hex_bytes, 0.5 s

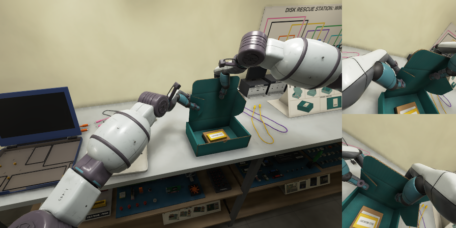R 216 372 671, 0 100 1, -21 -1 98, 1, tips 19 43 153, 26 64 153, 7 65 153. L 97 421 650, 81 56 18, 22 0 -98, 2, tips 24 -37 156, 30 -58 148, 5 -60 147. Base. Camera 586, -1 58 81, 100 2 0

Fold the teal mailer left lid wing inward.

9697CD40C800800800BBC81673F80281290680B7F98F5811800800800800800800FFF800800800800800800800800800800800800
